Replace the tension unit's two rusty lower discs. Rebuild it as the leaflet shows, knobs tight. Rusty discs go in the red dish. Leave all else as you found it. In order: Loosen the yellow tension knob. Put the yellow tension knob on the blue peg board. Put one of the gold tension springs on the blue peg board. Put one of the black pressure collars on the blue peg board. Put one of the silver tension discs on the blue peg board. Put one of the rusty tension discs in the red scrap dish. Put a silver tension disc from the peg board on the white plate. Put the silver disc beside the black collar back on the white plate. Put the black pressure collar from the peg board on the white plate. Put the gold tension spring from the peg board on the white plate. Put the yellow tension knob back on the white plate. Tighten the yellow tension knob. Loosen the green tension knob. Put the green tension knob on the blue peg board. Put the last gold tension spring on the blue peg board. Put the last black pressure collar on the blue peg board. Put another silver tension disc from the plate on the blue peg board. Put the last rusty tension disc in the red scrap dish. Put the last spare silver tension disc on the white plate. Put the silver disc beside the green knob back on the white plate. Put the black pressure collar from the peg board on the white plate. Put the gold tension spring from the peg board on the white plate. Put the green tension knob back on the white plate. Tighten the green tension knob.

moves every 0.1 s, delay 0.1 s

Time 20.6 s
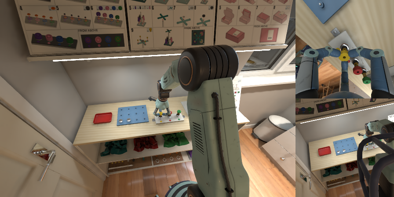C541 R524648376500600499580500561022t500480632i516509632m484509632e533527312 E475542

R500499499500447500500
R501499499500448500500
R501499499500448500500
R501499499500449500500
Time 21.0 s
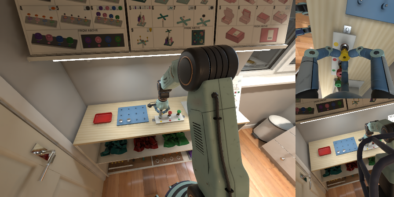C541 R524648376500600500503500600022t500480632i516509632m484509632e533527312 E475542

R501499499500449500500
R501499499500448500500
R501499500500448500500
R501499500500448500500
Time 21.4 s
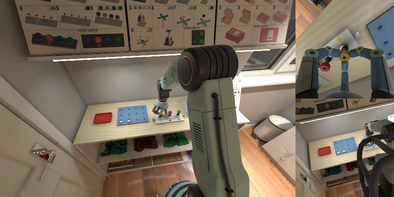C541 R524648376500600500439500580022t500481632i516509632m484510632e533527312 E475542

R501499500500449500500
R501499500500448500500
R501499500500447500500
R501499500500448500500
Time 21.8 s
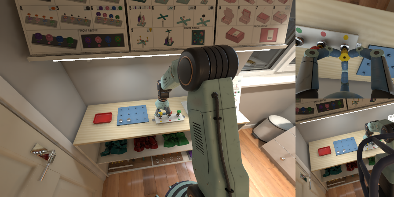C541 R524648376500600499401500514022t500481632i516509632m484510632e533527312 E475542

R501499500500448500500
R501499500500448500500
R501499500501449500500
R501499501501448500500
